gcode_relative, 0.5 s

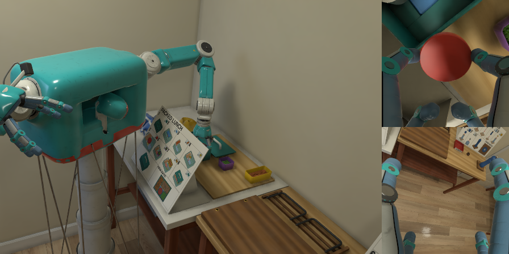R 317 -352 530, 57 52 -63, 65 -76 -5, 126, tips 0 -73 123, 72 0 123, 0 72 123, -72 0 123. L 259 406 123, -1 1 -100, 31 95 1, 53, tips 0 47 123, 46 0 124, 0 -19 91, -19 0 91. Base. Camera 891 -693 879, -48 75 -46, 82 57 9

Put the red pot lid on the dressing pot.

T2 G91 G1 X-35.0 Y23.2 Z0.4 A-0.5 B0.1 C-33.7 S51.1
